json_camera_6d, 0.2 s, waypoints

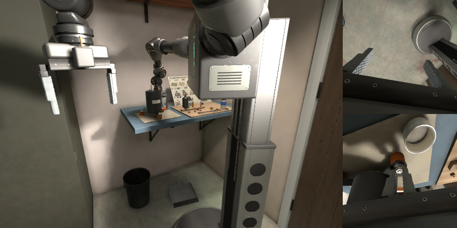R -78 -67 1284, 21 97 -15, 92 -14 38, 13. L -190 -25 360, 3 96 29, 74 -21 64, 110. Base. Camera 356, -3 -96 -28
{"right": {"position": [-0.078, -0.067, 1.284], "rotation": [-0.343, 0.214, 0.915, 0.915, -0.142, 0.376], "gripper": 0.013}, "left": {"position": [-0.190, -0.025, 0.360], "rotation": [-0.677, -0.196, 0.710, 0.736, -0.213, 0.643], "gripper": 0.110}, "base": [0.000, 0.000, 0.000]}

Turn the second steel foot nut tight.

{"right": {"position": [-0.078, -0.067, 1.284], "rotation": [-0.042, 0.186, 0.982, 0.997, -0.049, 0.052], "gripper": 0.000}, "left": {"position": [-0.189, -0.025, 0.360], "rotation": [-0.677, -0.196, 0.710, 0.736, -0.212, 0.643], "gripper": 0.110}, "base": [0.000, 0.000, 0.000]}
